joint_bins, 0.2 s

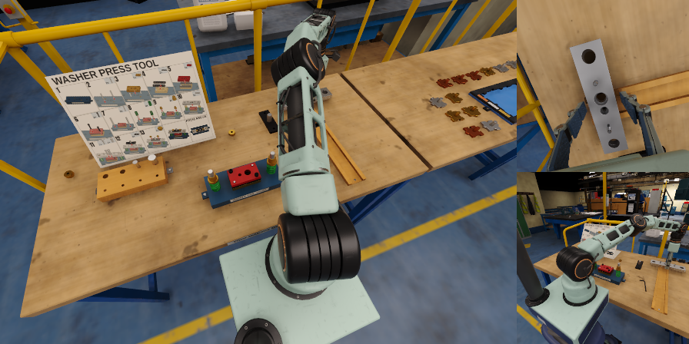R joints 15 73 -48 39 46 79 46, 630 -341 37, 0 0 -100, -100 0 0, 76. Torso joints 383. Base. Camera -15 111 625, 50 -18 -85, -34 -94 0

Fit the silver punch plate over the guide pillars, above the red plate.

128 128 128 128 128 128 128 86 128 128 128 128
